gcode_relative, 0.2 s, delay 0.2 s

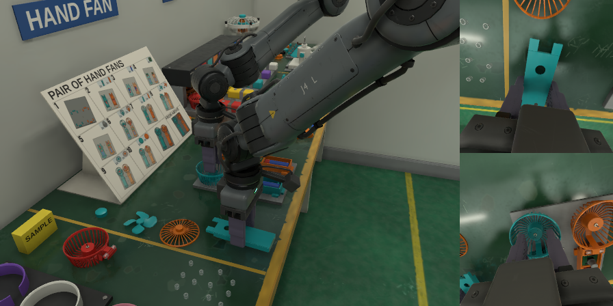R 229 36 56, 0 1 -100, -1 -100 -1, 34. L 91 230 37, 0 0 -100, -7 -100 0, 40. Base. Camera -68 736 524, 29 -81 -50, -94 -33 -2

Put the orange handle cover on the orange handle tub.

T1 G91 G1 X-9.9 Y-21.3 Z7.0 A0.1 B-0.1 C1.6 S54.7
T2 G91 G1 X5.4 Y-34.8 Z9.1 A0.0 B0.0 C0.4 S30.7
